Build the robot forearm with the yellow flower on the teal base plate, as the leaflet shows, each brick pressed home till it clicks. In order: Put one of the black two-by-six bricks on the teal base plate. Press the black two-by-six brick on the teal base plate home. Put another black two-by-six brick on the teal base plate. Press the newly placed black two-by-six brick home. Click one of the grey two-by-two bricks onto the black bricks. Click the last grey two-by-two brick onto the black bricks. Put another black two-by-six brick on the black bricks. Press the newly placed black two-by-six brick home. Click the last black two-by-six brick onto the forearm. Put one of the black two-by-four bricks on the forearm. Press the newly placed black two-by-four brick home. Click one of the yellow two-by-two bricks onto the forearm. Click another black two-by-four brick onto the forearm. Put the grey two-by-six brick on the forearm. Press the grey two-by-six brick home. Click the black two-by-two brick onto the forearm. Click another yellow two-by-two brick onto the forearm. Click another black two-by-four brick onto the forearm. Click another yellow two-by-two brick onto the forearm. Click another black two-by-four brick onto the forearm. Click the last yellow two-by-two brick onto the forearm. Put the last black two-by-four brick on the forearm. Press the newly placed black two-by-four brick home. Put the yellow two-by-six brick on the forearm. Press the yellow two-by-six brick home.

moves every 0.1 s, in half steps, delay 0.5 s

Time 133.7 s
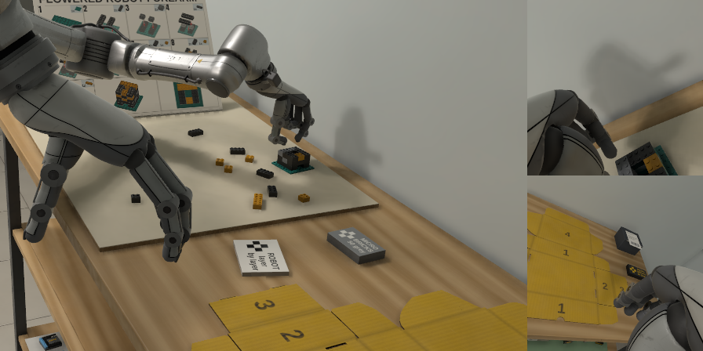C523 R472579399500600500600500499103t509490633i525612635m507613635r489613631e374530351 L525634616508600495423503437014t516471621i518427623m507453579r489457570e419600635

L481496488500502500500t500498500i500502500
L467492474500510500500t500499500i500501500
L451492461500532500500t500494499i501506498m500500499r500500499
L444492454501552501500t500499500i500501500m500500501r500500501
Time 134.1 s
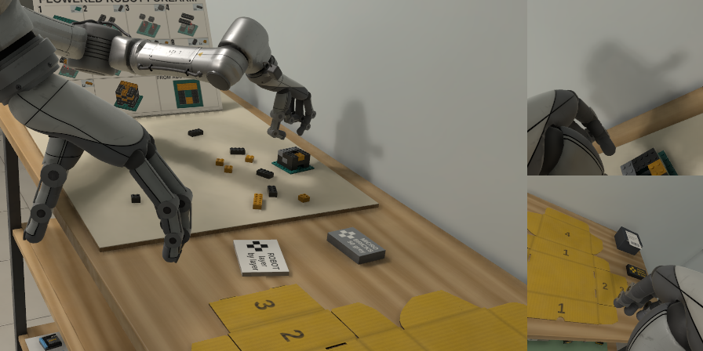C523 R472579399500600500600500499103t509490633i525612635m507613635r489613631e374530351 L526631616508600495423503436018t516473622i517425623m507453580r489457571e420598636

L443492453501564501500t500498500i500503500r500500499
L445496456500570500500t500493498i501507498m500500498r500500498
L453498460499570501500t500499500i500501500m499500500r500500499
L455498463499570501500t500501501i500499501r500500501
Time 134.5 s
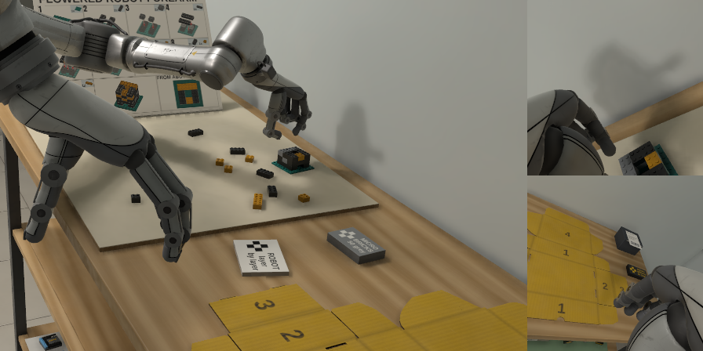C523 R472579399500600500600500499103t509490633i525612635m507613635r489613631e374530351 L522631613508600495421503439017t516472622i517426623m507453580r489457571e417598637

L457500464500570500500m500500502
L458500465500570500500
L460498467500570500500
L461496468500570500500
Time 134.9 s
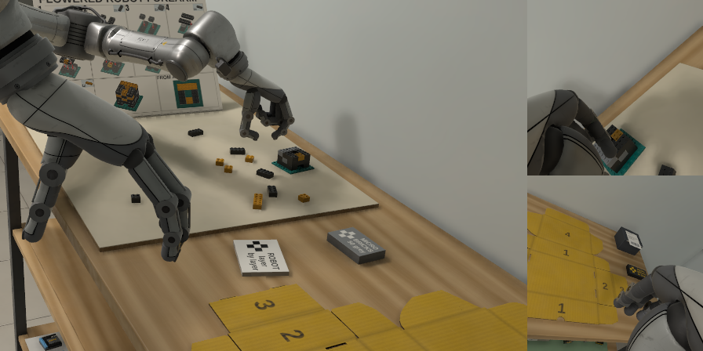C523 R472579399500600500600500499103t509490633i525612635m507613635r489613631e374530351 L510630603505600494402504479011t517469622i518430623m507453580r489457570e406593645

L463498470500570500500
L463498470500570500500
L463498470499570501500
L464498468499570501500
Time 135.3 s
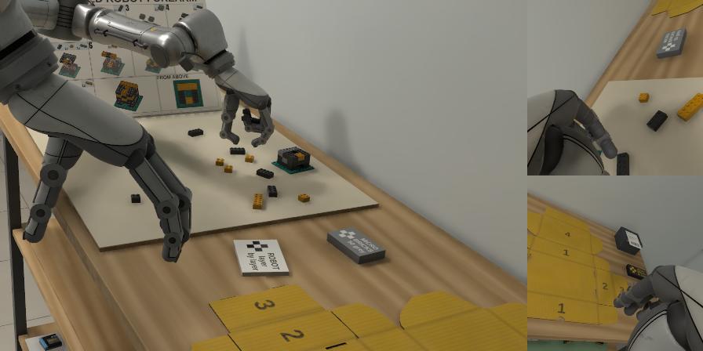C523 R472579399500600500600500499103t509490633i525612635m507613635r489613631e374530351 L502630596502600494403503524012t516469622i518429624m507453580r489457571e399584650

L464498468500570500500
L464498468500570500500
L463498467500570500500
L461500468500570500500
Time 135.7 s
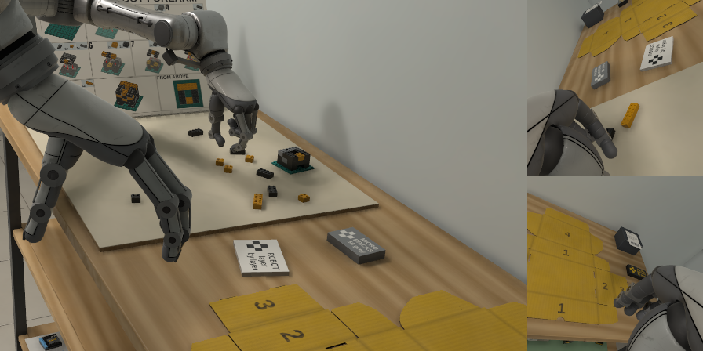C523 R472579399500600500600500499103t509490633i525612635m507613635r489613631e374530351 L493630588499600495432503573013t516470622i518429624m507453580r489457571e400577651

L460500467500570500500
L460498464500572500500
L460498464500572500500
L457500464500570500500
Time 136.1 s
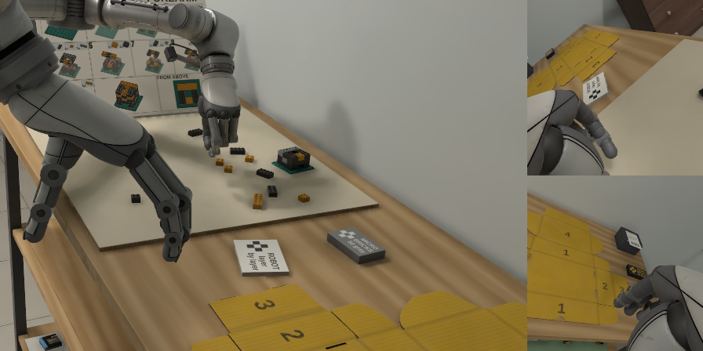C523 R472579399500600500600500499103t509490633i525612635m507613635r489613631e374530351 L486630582498600497471502596013t516470622i518429624m507453580r489457571e406580648

L455500463499570499500
L453500460497570500500
L450506457499570501500e549510464
L448512456500568500500e550494465
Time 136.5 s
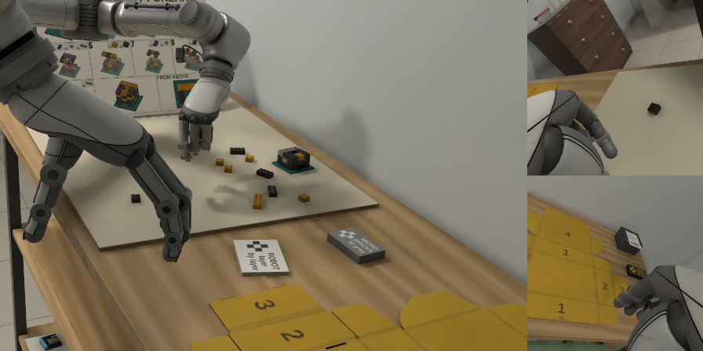C523 R472579399500600500600500499103t509490633i525612635m507613635r489613631e374530351 L477631574498600499529502596013t516470622i518429624m507453580r489457571e415584643

L451520459500558500500e543492469
L455528465500544500500e532490478
L467528474499524501500e521502481
L480520486e507510490
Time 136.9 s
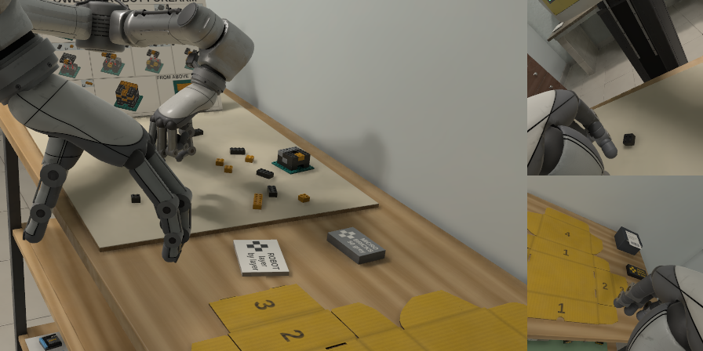C523 R472579399500600500600500499103t509490633i525612635m507613635r489613631e374530351 L467631566498600499573502568013t516470622i518429624m507453580r489457571e424588637

L490510496
hold
hold
L499508501
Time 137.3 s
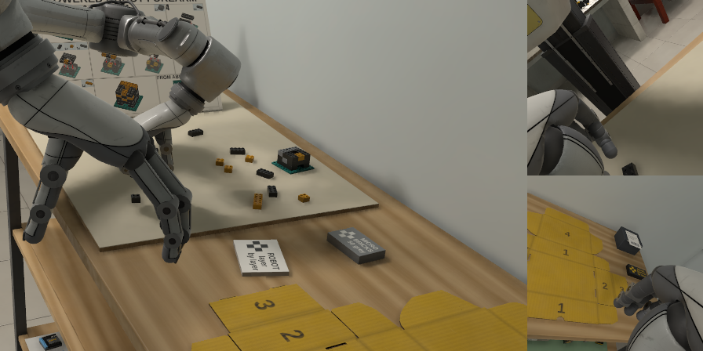C523 R472579399500600500600500499103t509490633i525612635m507613635r489613631e374530351 L457636557498600500595502531013t516470622i518429624m507453580r489457571e432587631

L500516503
L499516504
L497512503
L499512501
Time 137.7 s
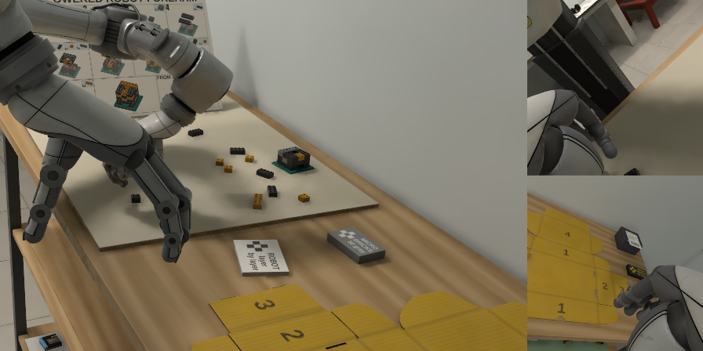C523 R472579399500600500600500499103t509490633i525612635m507613635r489613631e374530351 L455638555498600500596502528013t516470622i518429624m507453580r489457571e433588630

L499514501
L499510501
L499506501t500498500i500502500
Lt501495500i500505500
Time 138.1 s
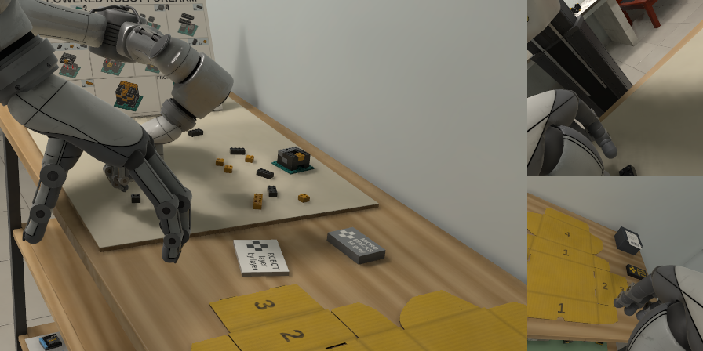C523 R472579399500600500600500499103t509490633i525612635m507613635r489613631e374530351 L455641556497600499596503529013t516470622i518429624m507453580r489457571e433589630

hold
Lt501495500i501505500
Lt501495500i501505500
Lt501495500i501505500
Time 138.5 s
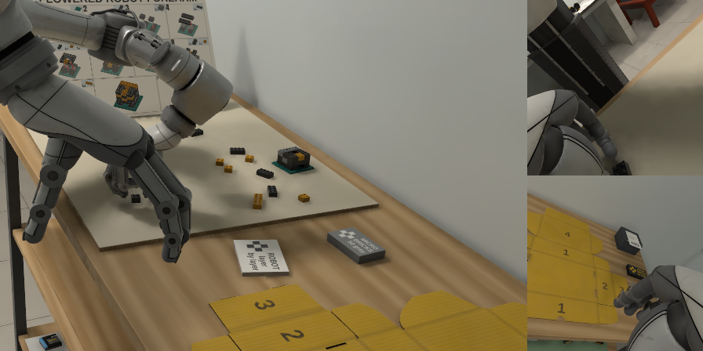C523 R472579399500600500600500499103t509490633i525612635m507613635r489613631e374530351 L455644556497600499596503529013t516470622i518429624m507453580r489457571e432591630

Lt501495500i500505500
Lt500498499i500502499
Lt500495498i500505497m500500498r500500499
Li501505497m500500496r500500497
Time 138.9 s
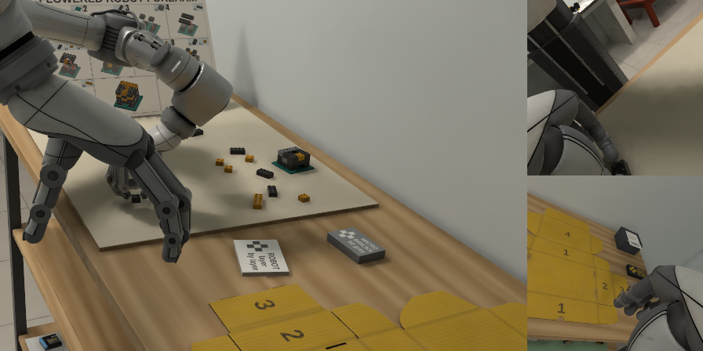C523 R472579399500600500600500499103t509490633i525612635m507613635r489613631e374530351 L455644556498600499596503529006t517465622i518433624m507453580r489457571e432591630

L497498500t501493498i501506498
L497484500i501507497m500500496r500500497
L500468503500498500500t501492497m500500497r500500497
L510446510500486500500t501491497i502509496m500500497r500500497
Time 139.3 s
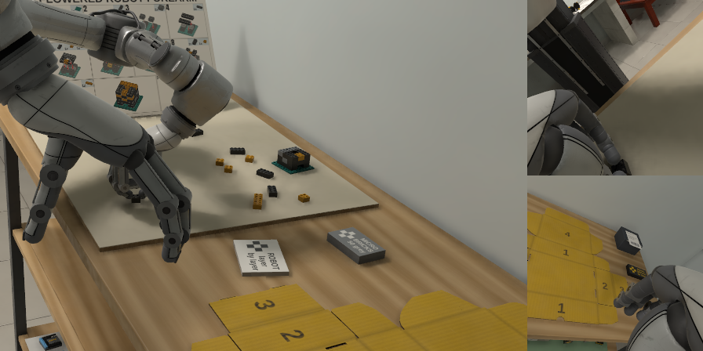C523 R472579399500600500600500499103t509490633i525612635m507613635r489613631e374530351 L455644556498600499596502529001t517462623i519437624m507453580r489457571e432591630

L527436521500470500500t501491497m500500497r500500497
L557450541501454501500
L582476559501440501500t501491497m500500497r500499497
L589492566501434501500
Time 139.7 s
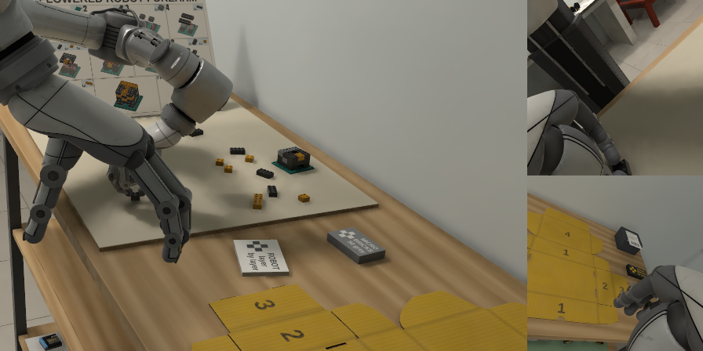C523 R472579399500600500600500499103t509490633i525612635m507613635r489613631e374530351 L455642556498600500596502529001t518462623i519437624m507453576r489456568e432590630

L588498565503430500500t501491497m500500497r500499497
L580498561503430500500
L577498558503430500500e483486514
L575500555503432500500t501491496m500499498r500499499e486486512
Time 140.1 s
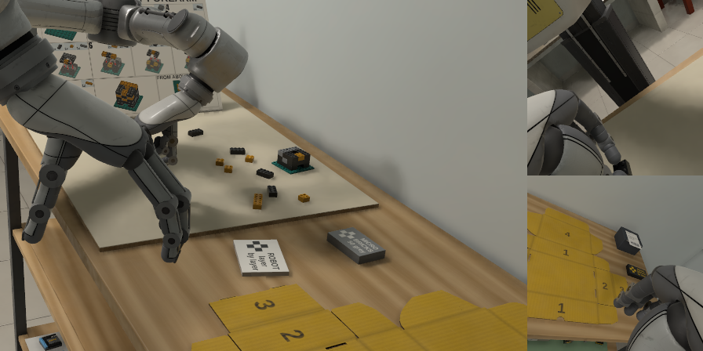C523 R472579399500600500600500499103t509490633i525612635m507613635r489613631e374530351 L464631562497600500585503553001t518462623i520437624m507453572r489456565e430583634

L577500555501430501500e490494507
L577500555500430500500e490494507
L577500558501430499500
L583500561501430499500
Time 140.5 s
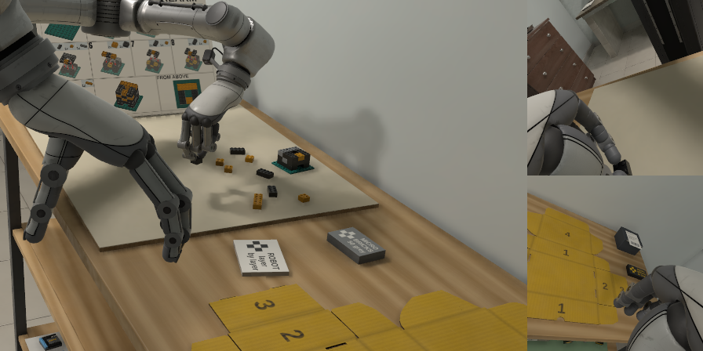C523 R472579399500600500600500499103t509490633i525612635m507613635r489613631e374530351 L483630575496600499547503588001t518462623i520437624m507453569r489455561e425579638

L586500563500432500500
L585502562500438500500
L580504558501448499500
L567510548501462499500
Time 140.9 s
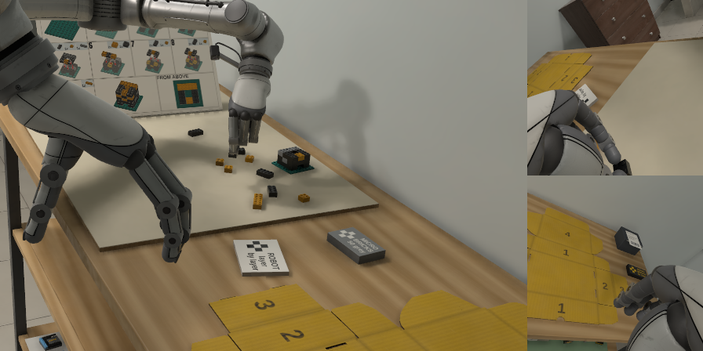C523 R472579399500600500600500499103t509490633i525612635m507613635r489613631e374530351 L500630587494600497497503600001t518461623i520436625m507452567r489454561e423577640

L553514537501474499500
L539514526501486499500
L524512515
L511508508
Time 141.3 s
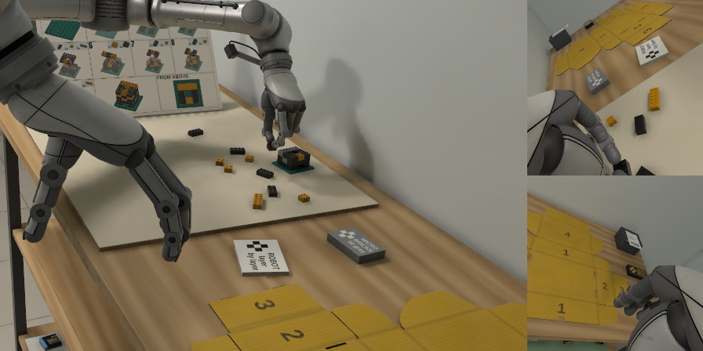C523 R472579399500600500600500499103t509490633i525612635m507613635r489613631e374530351 L516630599494600494455503589001t518461623i520436625m507452567r489454561e425577639

hold
hold
hold
L497500503497490494500
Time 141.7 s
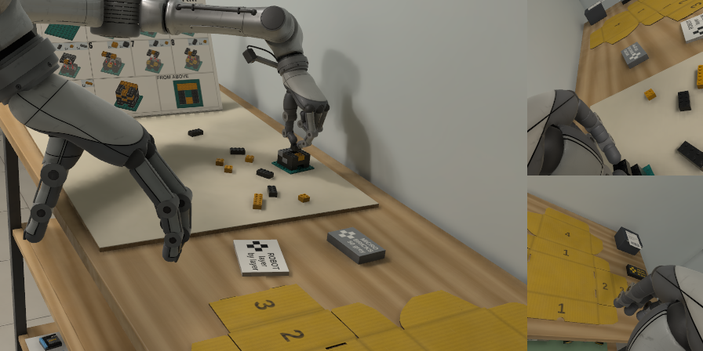C523 R472579399500600500600500499103t509490633i525612635m507613635r489613631e374530351 L529633608495600493437503578001t518461623i520436625m507452567r489454561e431579635

L497502503493480490500e471502522
L497506503494486492500
L497506500
L499504499499500499500
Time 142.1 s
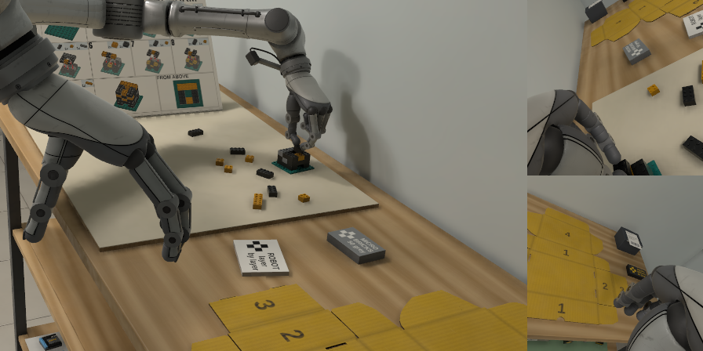C523 R472579399500600500600500499103t509490633i525612635m507613635r489613631e374530351 L530634609496600493437502578001t518461623i520436625m507452567r489454561e432579633

hold
hold
hold
L496500499
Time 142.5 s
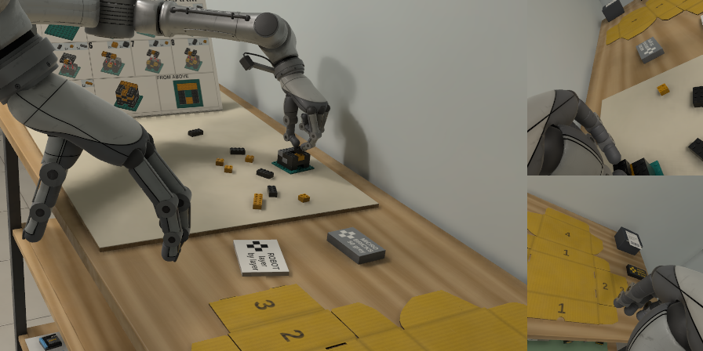C523 R472579399500600500600500499103t509490633i525612635m507613635r489613631e374530351 L531635609501599490431508572001t518461623i520436625m507452567r489454561e428579637

hold
L497500497
hold
hold
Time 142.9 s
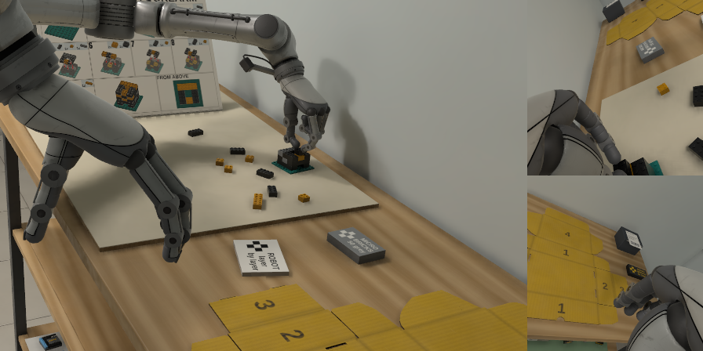C523 R472579399500600500600500499103t509490633i525612635m507613635r489613631e374530351 L531636609502599490431509572001t518461623i520436625m507452567r489454561e427580637

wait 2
L499500499
L500500500
hold
L497500500
L496500499
hold
